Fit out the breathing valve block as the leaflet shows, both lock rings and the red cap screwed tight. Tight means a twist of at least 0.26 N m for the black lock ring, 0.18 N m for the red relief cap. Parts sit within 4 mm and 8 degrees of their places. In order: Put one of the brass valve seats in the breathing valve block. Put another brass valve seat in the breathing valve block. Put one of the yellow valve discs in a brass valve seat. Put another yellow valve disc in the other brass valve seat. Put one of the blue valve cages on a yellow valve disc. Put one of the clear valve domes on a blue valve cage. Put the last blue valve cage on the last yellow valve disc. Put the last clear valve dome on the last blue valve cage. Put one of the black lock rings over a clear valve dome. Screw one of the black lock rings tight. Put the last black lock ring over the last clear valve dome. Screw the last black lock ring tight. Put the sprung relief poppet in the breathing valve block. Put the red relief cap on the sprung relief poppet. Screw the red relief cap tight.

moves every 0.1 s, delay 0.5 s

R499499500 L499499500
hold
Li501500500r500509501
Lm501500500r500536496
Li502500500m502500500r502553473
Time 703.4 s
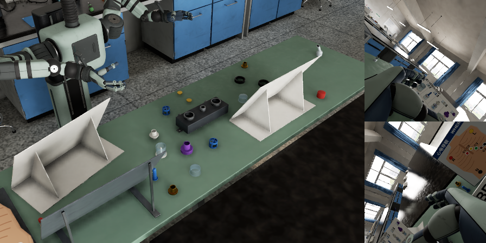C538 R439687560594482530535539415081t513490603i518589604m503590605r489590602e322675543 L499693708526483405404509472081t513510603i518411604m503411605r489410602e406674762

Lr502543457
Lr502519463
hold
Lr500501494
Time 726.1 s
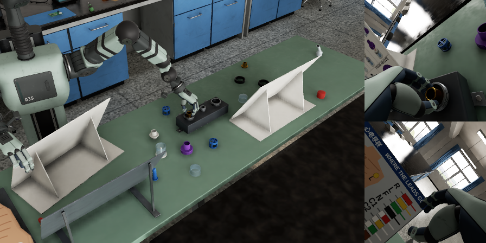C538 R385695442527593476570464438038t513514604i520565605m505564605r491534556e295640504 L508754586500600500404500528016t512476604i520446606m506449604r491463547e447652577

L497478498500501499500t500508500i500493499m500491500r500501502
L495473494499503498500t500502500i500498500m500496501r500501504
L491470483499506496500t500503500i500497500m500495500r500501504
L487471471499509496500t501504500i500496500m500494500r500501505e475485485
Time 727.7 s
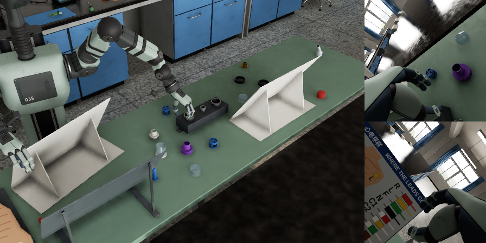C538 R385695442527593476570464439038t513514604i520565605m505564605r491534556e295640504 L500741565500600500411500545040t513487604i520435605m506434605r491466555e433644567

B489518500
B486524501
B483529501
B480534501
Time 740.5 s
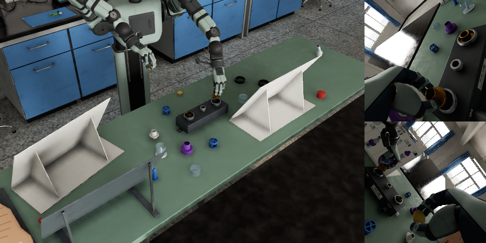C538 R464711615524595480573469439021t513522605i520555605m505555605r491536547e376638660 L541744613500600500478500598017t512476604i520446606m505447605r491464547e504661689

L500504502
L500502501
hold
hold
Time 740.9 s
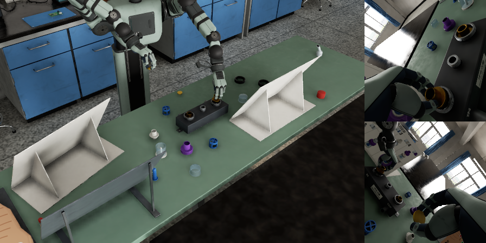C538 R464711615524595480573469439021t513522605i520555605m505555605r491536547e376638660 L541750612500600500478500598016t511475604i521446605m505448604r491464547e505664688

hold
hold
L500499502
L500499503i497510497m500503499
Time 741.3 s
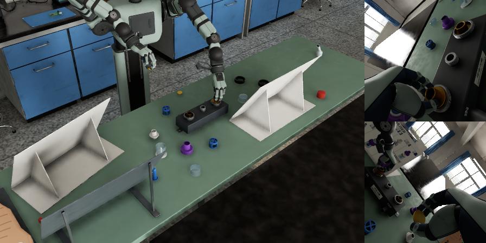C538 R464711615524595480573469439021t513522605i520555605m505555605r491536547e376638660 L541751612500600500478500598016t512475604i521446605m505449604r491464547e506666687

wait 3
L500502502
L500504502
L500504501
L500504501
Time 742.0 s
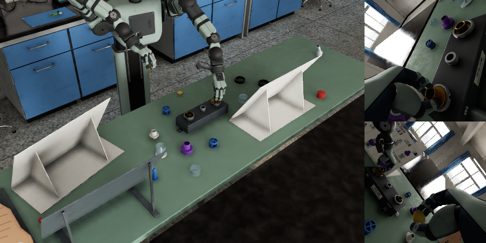C538 R464711615524595480573469439021t513522605i520555605m505555605r491536547e376638660 L541751612500600500478500598016t512475604i520446606m504448604r491464547e506665687

L500503502t501487497
L500502502t500490498i499508498m500502500
L500502502t500497499i500503499m500501499
Lt500501500i499500500m500500499
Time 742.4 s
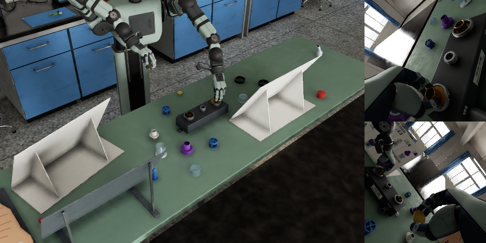C538 R464711615524595480573469439021t513522605i520555605m505555605r491536547e376638660 L541753612500600500478500598016t513475604i520445606m504448604r491464547e506666687

Li499500500
Lt500502500i500499500m500499500
L500494502m500499500
L499487502t500505500i500497500m500497500
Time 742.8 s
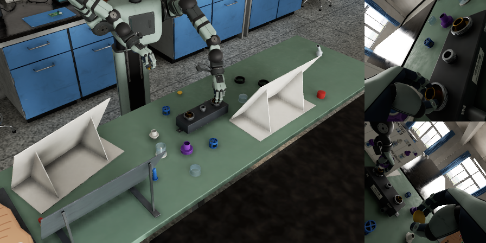C538 R464711615524595480573469439021t513522605i520555605m505555605r491536547e376638660 L541754612500600500478500598016t512475604i520445606m504448605r491464547e506667687

L496479505498501500500t500509500i500493499m500492500r500501502
Rt500508499 L490477510496502499500t500502500i500499499m501497500r500501504
L481481518491503498500t500503500i500498500m501496501r500502505e492472515
L473487525486504498500t500505500i500497500m501495501r500501505e496469521
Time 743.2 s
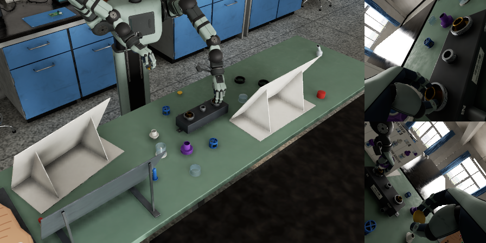C538 R464711615524595480573469439021t513522605i520555605m505555605r491536547e376638660 L541754612500600500478500598017t512475604i520444606m504447604r491464547e506667686

L471493528484504497500t500505500r500501504e499474520
L471497529485505497500m500496500
L468500531488506498500
L465502533493506500500r500500501
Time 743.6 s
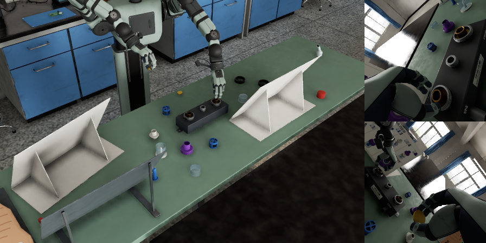C538 R464711615524595480573469439021t513521605i520555605m505555605r491536547e376638661 L539746615501600495480505598029t512481604i520439605m505441604r491465550e503657691

L464502533501507501500e501487513
L465503531508507501500e497486514
L469505528513506501500e488488510
L471508525516506500500e488490509
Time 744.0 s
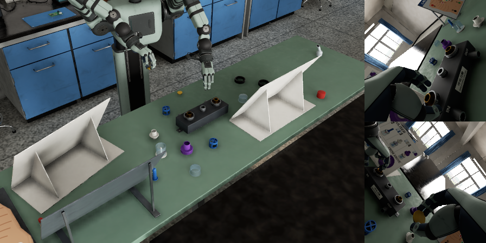C538 R464711615524595480573469439021t512521605i520555605m505555605r491536547e376638661 L527743625504597475487526596037t512486604i520436605m506436605r491466555e501649698

L472514523516505500500e496495505
L474519522514504500500e499501499
L483522515509503500500
L493522507504502500500
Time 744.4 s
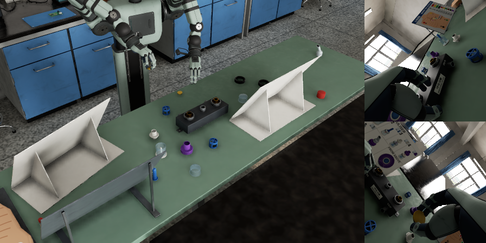C538 R464711615524595480573469439021t512521605i520555605m505555605r491536547e376638660 L512745639501597474496526596038t512486604i520436605m505435605r491466555e499643703

L498514503
hold
hold
hold
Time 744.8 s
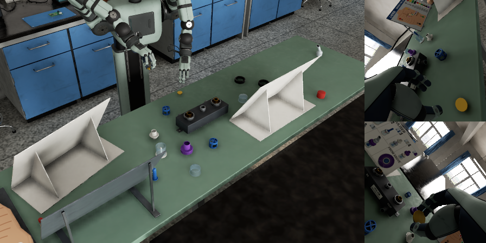C538 R464711615524595480573469439021t512521605i520555605m505555605r491536547e376638660 L499751650500600496503504600038t512486604i520436605m505435605r491466555e496640705

L500506500e510506496
L500514499e518512492
L501519499e515516489
L501519500e508517487
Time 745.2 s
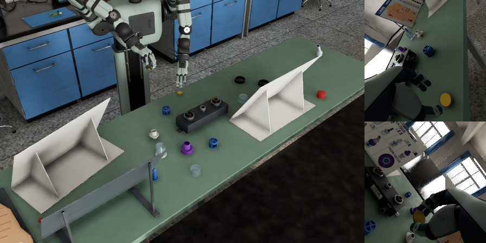C538 R464711615524595480573469439021t512521605i520555605m505555605r491536547e376638660 L498757652500600500505500600038t512486604i520436605m505435605r491466555e496644701

Rt502508498 L500517501e505515487
L500516501e504515488
L500513501e503513491
L500509501e503509494
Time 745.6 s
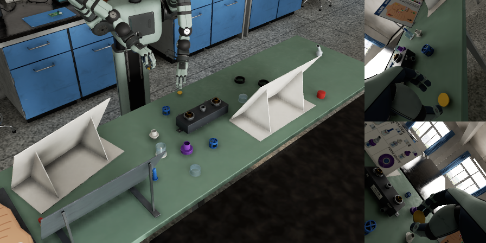C538 R464711615524595480573469439021t512521605i520555605m505555605r491536547e376638660 L497760652500600500505500600038t512486604i520436605m505435605r491466555e500646700

L500505501
L500502502
hold
Lt501499501
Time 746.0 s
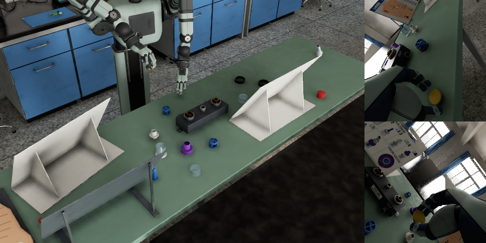C538 R464711615524595480573469439021t513521605i520555605m505555605r491536547e376638660 L498768651500600500505500600038t512486604i520436605m505435605r491466555e503653695

Li500501500m500501500
L500501502t501495500i500505500m500505500
Rt500508498 L500500502t501492500i500508500m500508500
Lt500489500i500510500m500510500
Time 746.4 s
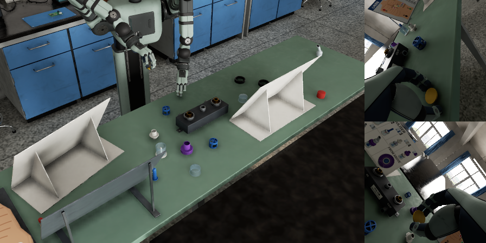C538 R464711615524595480573469439021t513521605i520555605m505555605r491536547e376638660 L497770651500600500505500600038t512486604i520436605m505435605r491466555e503655693

Lt500488500i500505500m500505500
Lt500495500i500505500m500505500
Lt500497499i499502500m500501500
Lt501493498i499504499m500503499r500500499
Lt501490497m500504498r500500497
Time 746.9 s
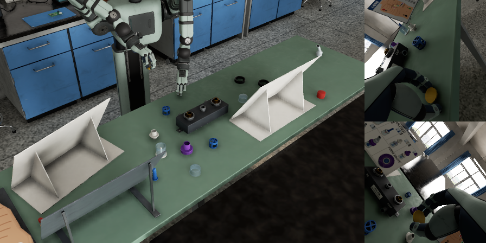C538 R464711615524595480573469439021t513521605i520555605m505555605r491536547e376638660 L498770651500600500505500600028t513482605i520442605m505441605r491466555e503654693

hold
Lt501489498i499505499m500504499r500500498
L500499501r500500498
L500492501r500500498
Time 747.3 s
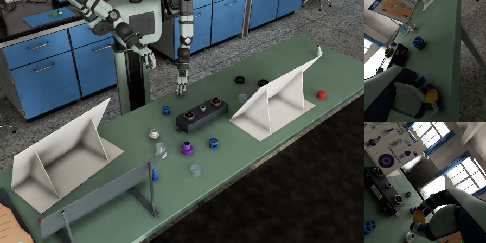C538 R464711615524595480573469439021t513521605i520555605m505555605r491536547e376638660 L497770651500600500505500600023t512480605i520445606m505445606r491466555e503654693

L500484500t501490498m500505498r500500498
L502474500497499500500
L505466498494498500500r500499498
L511462493490497500500
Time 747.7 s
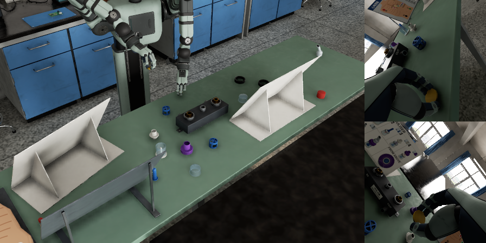C538 R464711615524595480573469439021t513521605i520555605m505555605r491536547e376638660 L498770652500600500505500600021t512479605i520446606m506445605r491466552e503654693

L517463487485496501500
L524467482483495500500r500499498
L529472478484494500500
L532476473488494500500
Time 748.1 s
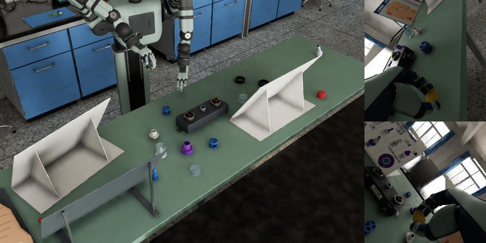C538 R464711615524595480573469439021t513521605i520555605m505555605r491536547e376638660 L498762651500600497504503600021t512479605i520445606m506445605r491466550e502649697

L535481470494494500500
L536485467499493500500
L537488466504493500500
L535492467510494501500
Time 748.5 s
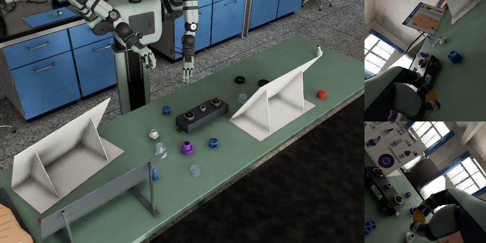C538 R464711615524595480573469439021t513521605i520555605m505555605r491536547e376638660 L507746643501597476498524597021t512479605i520445606m506445605r491465548e507642706

L532497469515495502500
L532503471517496503500
L530508473516496503500
L521516481511497502500
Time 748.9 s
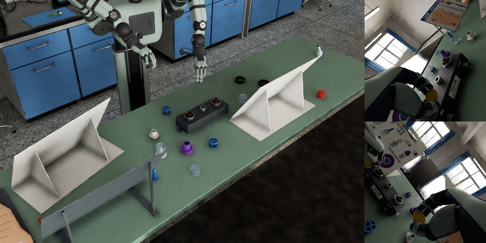C538 R464711615524595480573469439021t513521605i520555605m505555605r491536547e376638660 L523739629503595469488531594021t512479605i520445606m506445605r491465547e512643708

L511520491505498501500
L504513498
hold
hold
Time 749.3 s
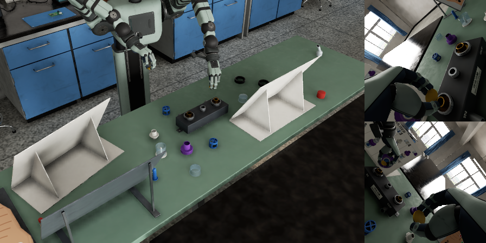C538 R464711615524595480573469439021t513521605i520555605m505555605r491536547e376638660 L537739615501600492481508598021t512479605i520445606m506445605r491465547e514651701

L499499501
hold
hold
L500499500
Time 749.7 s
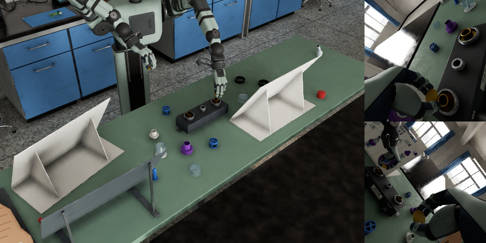C538 R464711615524595480573469439021t513521605i520555605m505555605r491536547e376638661 L542746611500600500478500598021t512479605i520445606m506445605r491465547e516661694

hold
hold
L499507502i500506498m499505498r500499500
L499513503t501489497m499506498
